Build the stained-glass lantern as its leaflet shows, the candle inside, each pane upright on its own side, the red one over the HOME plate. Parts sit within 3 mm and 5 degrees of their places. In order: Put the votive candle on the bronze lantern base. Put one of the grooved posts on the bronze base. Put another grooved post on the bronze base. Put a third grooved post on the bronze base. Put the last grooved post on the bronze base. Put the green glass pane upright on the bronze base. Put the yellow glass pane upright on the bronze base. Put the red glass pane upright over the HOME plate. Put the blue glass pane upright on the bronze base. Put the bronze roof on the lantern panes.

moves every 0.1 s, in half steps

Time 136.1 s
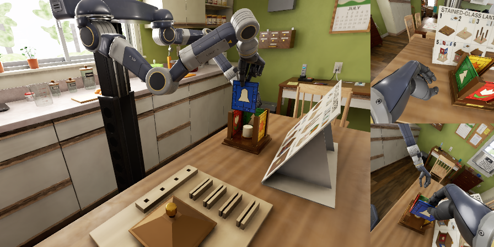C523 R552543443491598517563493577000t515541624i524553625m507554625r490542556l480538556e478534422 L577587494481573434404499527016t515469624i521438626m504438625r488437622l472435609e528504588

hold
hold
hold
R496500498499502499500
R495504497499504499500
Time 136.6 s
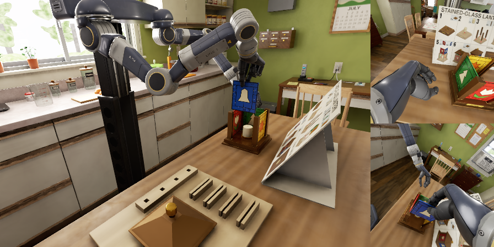C523 R552544443492598516564493577000t515541624i524553625m507554625r490542556l480538556e478535422 L577587494481573434404499527016t515469624i521438626m504438625r488437622l472435609e528504588

R495506494499504499500
R496508496497504497500
R496508498
R497508500
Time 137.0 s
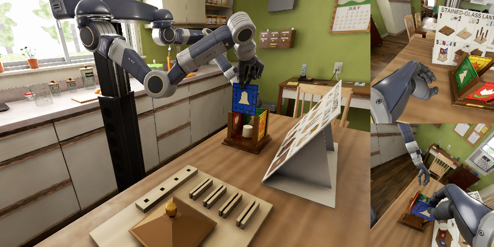C523 R552546442493599515565493575000t515541624i524553625m507554625r490542556l480538556e476537422 L577587494481573434404499527016t515469624i521438626m504438625r488437622l472435609e528504588

R497510500
R497510500
R496508498
R496508498
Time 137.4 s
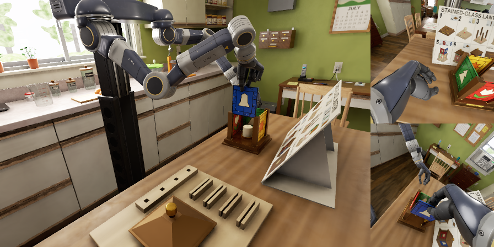C523 R552548442493599515565493575000t515541624i524553625m507554625r490542556l480538556e475538422 L577587494481573434404499527016t515469624i521438626m504438625r488437622l472435609e528504588

hold
hold
hold
R497524500
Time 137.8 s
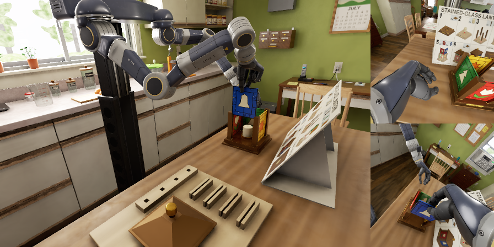C523 R552549442494599515565493575000t515541624i524553625m507554625r490542556l480538556e475538422 L577587494481573434404499527016t515469624i521438626m504438625r488437622l472435609e528504588

R497552500
R496568498
R496570498
R496572501
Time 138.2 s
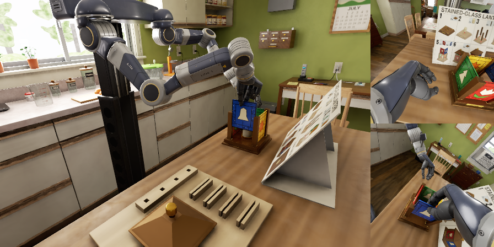C523 R552564442493599515565493575000t515541624i524553625m507554625r490542556l480538556e471544424 L577587494481573434404499527016t515469624i521438626m504438625r488437622l472435609e528504588

R496570501500502500500
R497554500
R497534500
R497522500
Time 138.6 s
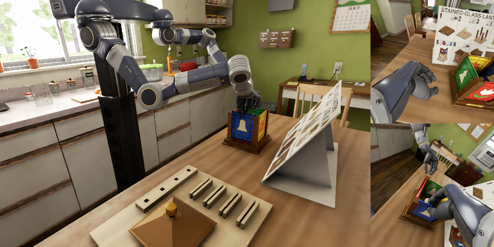C523 R552575442493599515566493575000t515541624i524553625m507554625r490542556l480538556e468548425 L577587494481573434404499527016t515469624i521438626m504438625r488437622l472435609e528504588

R496518498
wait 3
Rt503520491i497489495m499490495l500499501
Rt501507498i499496499m500497499
R497496500t500499500i500501500m500501500l500501500
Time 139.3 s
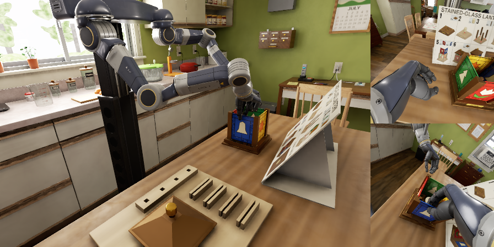C523 R552577442493599515566493575000t515540624i525553626m507554626r490542556l479537556e468548425 L577587494481573434404499527016t515469624i521438626m504438625r488437622l472435609e528504588

R497492500t500498500i500502500m500502500l500501499
R497476500t500497500i500504500m500503500
R497458497t500497500i500504500m500504500l501500500
R494450481500502500500t500488500i500513500m499512500r500500503l501500502
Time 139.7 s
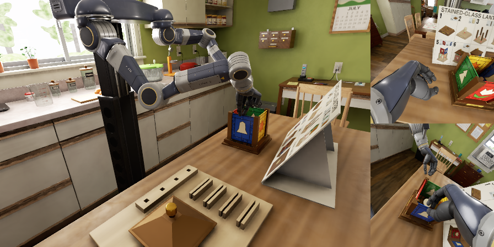C523 R552571441493599515566493575006t515537624i525557626m507558626r490542556l479538556e469547425 L577587494481573434404499527016t515469624i521438626m504438625r488437622l472435609e528504588

R492454461501506501500t500481500i500519500m499516500r500499504l500501503
R488470433505516506500t500483500i499517500m499516500r500498507
R485488414508526509500t500489500l500500501
R482500411509532510500l500500501
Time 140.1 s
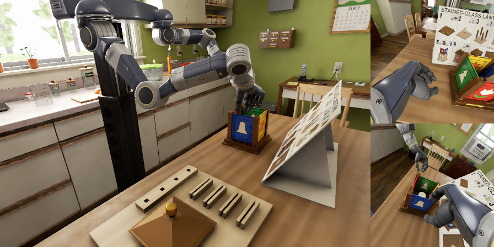C523 R550566427491598520577493564042t515519624i524576626m506575626r490540563l479539558e468545420 L577587494481573434404499527016t515469624i521438626m504438625r488437622l472435609e528504588

R482504420512532511500r500500502l500500501
R479506425514534509500r500500502
R477508427512534508500r500500502
R474510426512534508500r500500502e476506473
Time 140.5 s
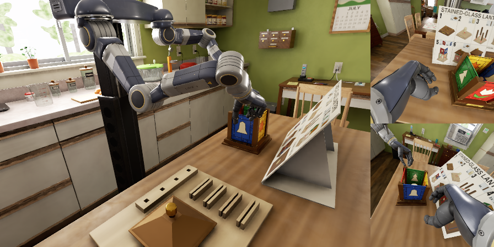C523 R545567411492594532591494542044t515517624i524576626m506576626r490540565l479539559e464546415 L577587494482573434404499527016t515469624i521438626m504438625r488437622l472435609e528504588

R471510426512534508500
R467510427514534506500
R466508429515534505500
R463508431514534504500
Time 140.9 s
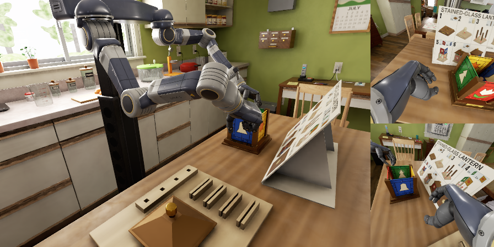C523 R539569395497590544599495516044t515517624i524576626m506576626r490540566l479539559e458548411 L577587494482573434404499527016t515469624i521438626m504438625r488437622l472435609e528504588

R461510433514534504500
R457510434514532504500
R455508435514532501500
R452508438516534499500
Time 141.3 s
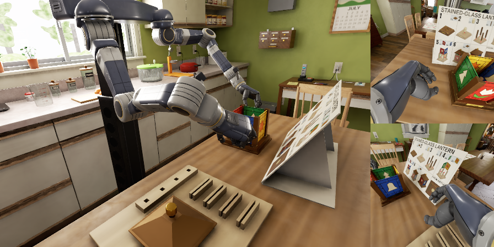C523 R530571381508584553599496491044t515517624i524576626m506576626r490540566l479539559e452551409 L577587494482573434404499527016t515469624i521438626m504438625r488437622l472435609e528504588

R451508439516534499500
R449508441514534498500
R448506439514534498500
R446508443514534498500
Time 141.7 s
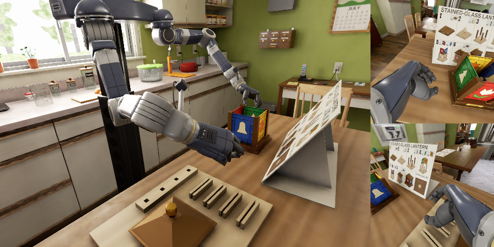C523 R520573368524577559594497465044t515517624i524576626m506576626r490540566l479539559e445554409 L577587494482573434404499527016t515469624i521438626m504438625r488437622l472435609e528504588

R445508445514534495500
R443508446513532494500
R442508447513532494500
R440508449515534492500
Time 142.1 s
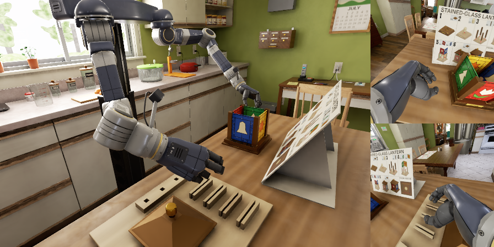C523 R508575356543569558582498442044t515517624i524576626m506576626r490540566l479539559e440557411 L577587494482573434404499527016t515469624i521438626m504438625r488437622l472435609e528504588

R442508450513534491500
R442508450512534492500
R439512450512532492500
R435516448510530491500
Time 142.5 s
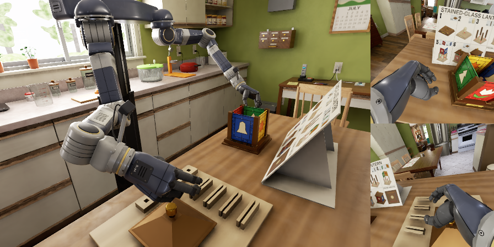C523 R496577345561561551565499424044t515517624i524576626m506576626r490540566l479539559e435560412 L577587494482573434404499527016t515469624i521438626m504438625r488437622l472435609e528504588

R435520448508526490500
R452524462503514495500
R471522477501506499500
R486514491
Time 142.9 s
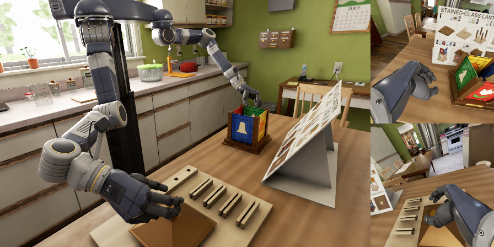C523 R487582337568557546556500417044t515517624i524576626m506576626r490540566l479539559e433560411 L577587493482573435404500527016t515469624i521438626m504438625r488437622l472435609e528504588

hold
R499500501
hold
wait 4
R500498503
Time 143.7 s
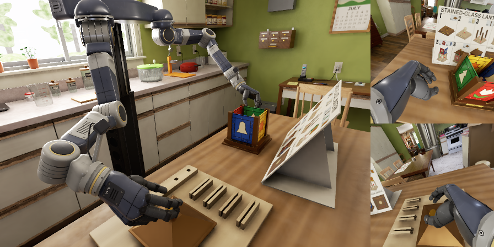C523 R487582337568557546556500417044t515517624i524576626m506576626r490540566l479539559e432559411 L577587494482573435404499527016t515469624i521438626m504438625r488437622l472435609e528504588

R501498504
hold
R499498501
hold
R497502500t500504500i500495500m500495500
